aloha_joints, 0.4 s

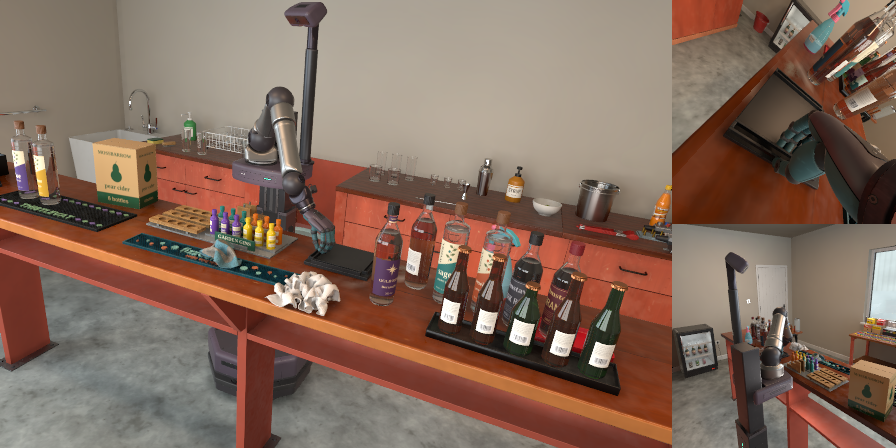R joints -42 56 -1 75 55 34 -90, 466 480 27, 0 0 -100, 3 100 0, 16, tips 15 31 124, 21 62 125, 4 62 126, -12 62 122, -27 58 109. Torso joints 857. Base. Camera 1835 1021 674, -88 -32 -35, -37 92 9
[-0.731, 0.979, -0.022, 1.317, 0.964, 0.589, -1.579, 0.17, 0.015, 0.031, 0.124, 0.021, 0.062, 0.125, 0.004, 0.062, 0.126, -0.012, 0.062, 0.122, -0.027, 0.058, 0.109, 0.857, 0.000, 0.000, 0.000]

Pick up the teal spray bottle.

[-0.730, 0.988, -0.027, 1.300, 0.957, 0.601, -1.570, 0.00, 0.018, 0.059, 0.114, 0.020, 0.045, 0.120, 0.005, 0.054, 0.122, -0.012, 0.057, 0.120, -0.027, 0.058, 0.109, 0.857, 0.000, 0.000, 0.000]
